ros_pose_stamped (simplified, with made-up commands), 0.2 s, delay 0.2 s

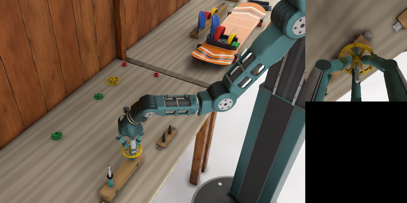R 508 -287 919, 0 0 -100, -54 84 0, 20, tips 0 -18 152, 18 10 152, -15 9 153. Base. Camera 1013 406 1855, -51 -58 -63, -76 65 1
pose: {position: {x: 0.5084, y: -0.2871, z: 0.9188}, orientation: {x: -0.284, y: 0.959, z: 0.001, w: 0.000}}
gripper: {position: 0.0205}
thumb: {thumb_x: 0.0000, thumb_y: -0.0179, thumb_z: 0.1524}
index: {index_x: 0.0177, index_y: 0.0102, index_z: 0.1520}
middle: {middle_x: -0.0150, middle_y: 0.0086, middle_z: 0.1532}
base: {forward: 0.0000, left: 0.0000, turn_left: 0.000}

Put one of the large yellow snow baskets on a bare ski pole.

pose: {position: {x: 0.5083, y: -0.2871, z: 0.9446}, orientation: {x: -0.288, y: 0.958, z: 0.001, w: 0.000}}
gripper: {position: 0.0310}
thumb: {thumb_x: 0.0000, thumb_y: -0.0248, thumb_z: 0.1525}
index: {index_x: 0.0237, index_y: 0.0138, index_z: 0.1521}
middle: {middle_x: -0.0220, middle_y: 0.0122, middle_z: 0.1532}
base: {forward: -0.0001, left: 0.0000, turn_left: 0.000}
